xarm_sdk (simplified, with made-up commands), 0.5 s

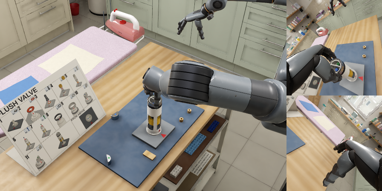R 556 -405 1094, 0 0 -100, 100 0 0, 96, tips 17 -13 122, 29 106 123, 6 107 125, -18 107 121. L 527 65 1061, 0 0 -100, -54 84 0, 55, tips 17 -11 124, 27 -82 124, 6 -83 124, -13 -42 57. Base. Camera 143 916 1940, 34 -65 -68, -89 -45 0
right.set_servo_cartesian([556.3, -405.2, 1093.8, -180.0, -0.1, 90.0])
right.set_gripper_position(850)
right.move_thumb(16.8, -12.7, 121.9)
right.move_index(29.1, 106.0, 123.5)
right.move_middle(5.6, 107.0, 124.6)
right.move_ring(-18.0, 106.8, 121.1)
left.set_servo_cartesian([527.3, 65.4, 1060.8, 179.8, -0.2, -147.4])
left.set_gripper_position(490)
left.move_thumb(16.9, -10.6, 123.6)
left.move_index(26.8, -82.2, 124.3)
left.move_middle(5.6, -82.8, 124.4)
left.move_ring(-13.5, -42.0, 57.1)
base.move(0.0, 0.0, 0.0)

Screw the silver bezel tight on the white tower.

right.set_servo_cartesian([556.5, -404.3, 1094.0, -180.0, 0.0, 90.0])
left.set_servo_cartesian([528.0, 65.8, 1059.9, 179.6, 0.2, -106.9])
left.set_gripper_position(565)
left.move_thumb(16.8, -6.7, 123.6)
left.move_index(26.9, -86.6, 124.4)
left.move_middle(5.6, -86.4, 124.4)
left.move_ring(-13.2, -41.2, 57.5)
